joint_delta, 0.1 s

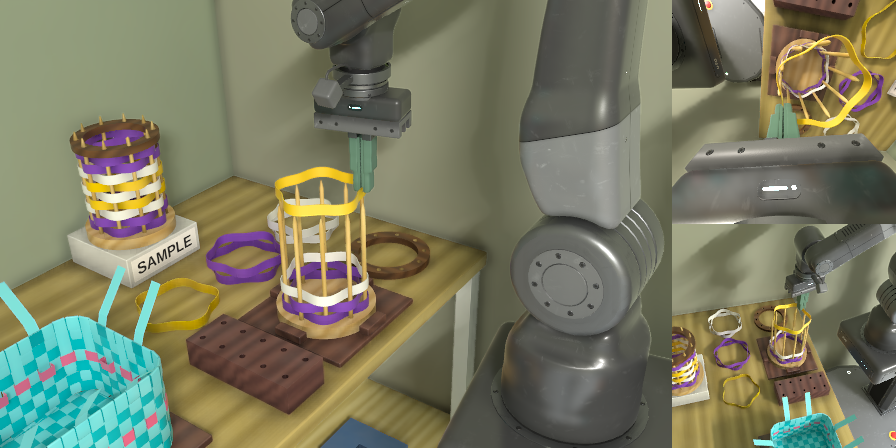R joints 9 10 111 0 59 77, 357 -115 203, 1 0 -100, 100 7 1, 0. Torso joints 462. Camera -23 680 613, 41 -78 -47, -89 -45 -4

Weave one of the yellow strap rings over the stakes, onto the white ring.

R500515512500473505500
